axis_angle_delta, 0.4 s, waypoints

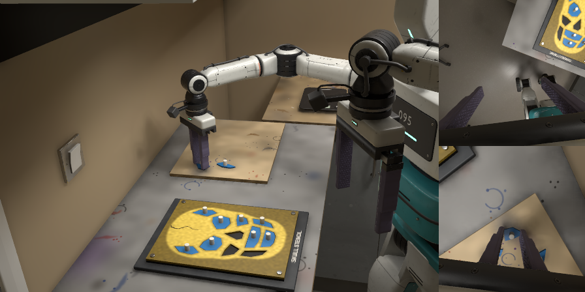R 525 -448 33, 0 0 -100, 34 -94 0, 34. L 374 234 289, 0 0 -100, 0 -100 0, 128. Base. Camera 754 873 779, -19 -87 -46, -97 24 -6

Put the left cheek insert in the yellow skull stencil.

right position: 0.0 0.0 0.0; rotation: 0.24 -0.78 -0.58 0.1; gripper: 0.0
base: 0.0 0.0 0.0
